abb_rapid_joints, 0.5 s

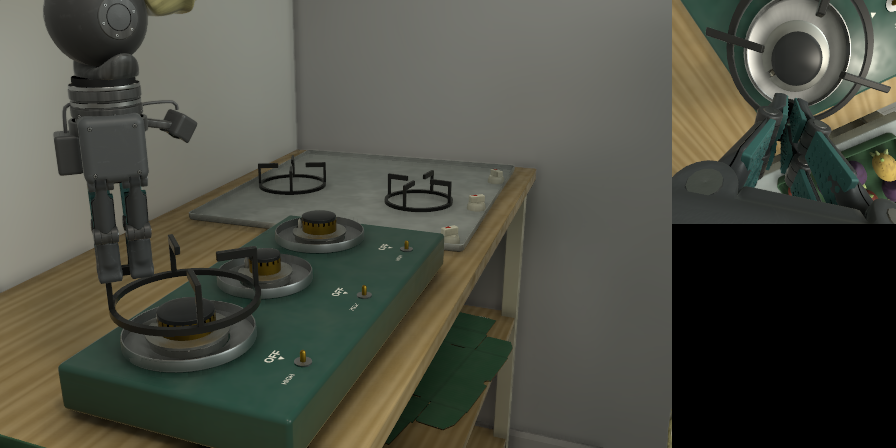R joints 110 -15 43 58 -40 -62 22, 839 261 161, 0 0 -100, -49 87 0, 6. Torso joints 715. Camera 545 884 417, 13 -94 -32, -99 -13 -1
MoveAbsJ [110.2,-14.7,42.5,58.3,-40.0,-62.3,21.9], vmax, fine, tool0;
g_MoveTo 5.7;
Set_torso [715.2];

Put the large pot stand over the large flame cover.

MoveAbsJ [107.4,-15.3,41.3,57.5,-40.8,-60.3,21.6], vmax, fine, tool0;
g_MoveTo 0.0;
